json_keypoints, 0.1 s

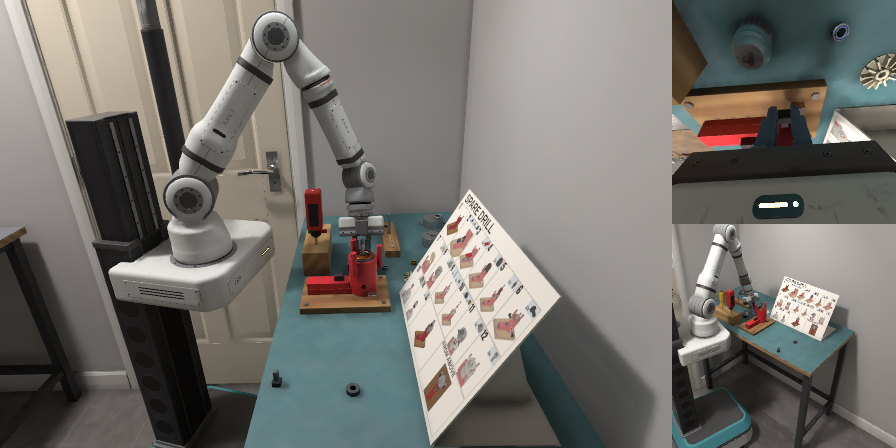R 449 98 56, 10 -36 -93, 96 26 0, 15. Camera 667 -790 564, -28 88 -39, 96 28 -5
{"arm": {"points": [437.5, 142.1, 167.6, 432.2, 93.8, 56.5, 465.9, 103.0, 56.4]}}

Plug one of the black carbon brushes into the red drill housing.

{"arm": {"points": [439.4, 135.5, 167.4, 437.3, 88.1, 56.3, 464.5, 95.5, 56.2]}}
